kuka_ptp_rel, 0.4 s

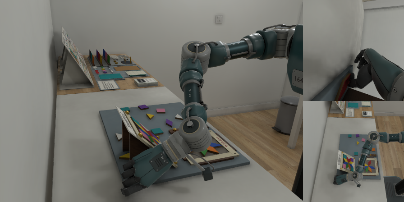R joints 83 8 -113 75 24 -63 43, 689 39 834, 49 -55 -68, 75 66 1, 21, tips 16 21 107, 17 72 107, 7 43 74, -10 40 66, -22 40 59. Torso joints 664. Base. Camera 812 570 1287, -30 -88 -37, -95 31 2

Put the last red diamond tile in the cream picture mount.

PTP_REL {A1 0.41, A2 0.05, A3 0.29, A4 0.27, A5 0.44, A6 -0.23, A7 -0.41}
GRIP(24.4)
SET_thumb({thumb_x 0.0, thumb_y -1.9, thumb_z -1.0})
SET_index({index_x 0.4, index_y 2.7, index_z 0.3})
